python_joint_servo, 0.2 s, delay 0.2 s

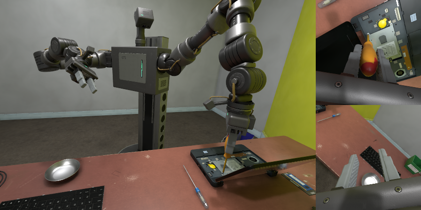R joints 86 15 -71 110 -48 -21 -116, 521 133 274, 33 83 -46, 82 0 57, 36. L joints -24 135 -24 106 -28 27 -140, 375 607 130, 0 -1 -100, -99 -14 0, 25. Torso joints 569. Camera 835 606 389, -82 -48 -32, -52 85 5
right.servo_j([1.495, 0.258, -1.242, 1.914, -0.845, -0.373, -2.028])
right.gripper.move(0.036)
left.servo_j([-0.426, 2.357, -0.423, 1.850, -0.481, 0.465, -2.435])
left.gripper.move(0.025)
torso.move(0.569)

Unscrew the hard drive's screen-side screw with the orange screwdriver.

right.servo_j([1.496, 0.256, -1.243, 1.911, -0.845, -0.373, -2.029])
left.servo_j([-0.411, 2.309, -0.373, 1.847, -0.565, 0.437, -2.019])
left.gripper.move(0.000)
